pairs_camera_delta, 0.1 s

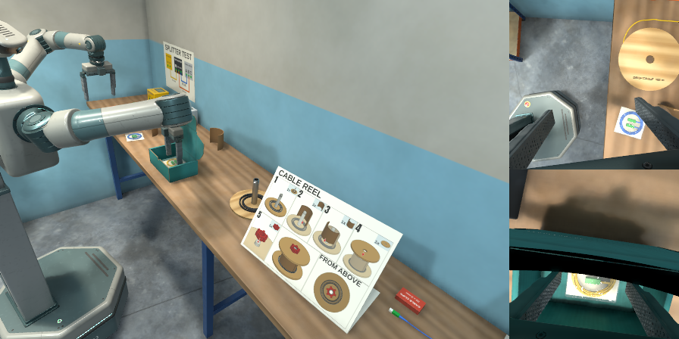R -379 -57 1411, -7 86 51, 62 44 -65, 102. L -798 -386 1551, -21 78 59, 63 -35 69, 128. Base. Camera 755, 8 -86 -51

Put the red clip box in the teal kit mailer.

R: position x=-2 y=-46 z=-42 rotation rx=+0.1 ry=-0.9 rz=-0.5 | L: position x=+0 y=+0 z=+0 | base forward=+0 left=+0 turn_left=+0.0
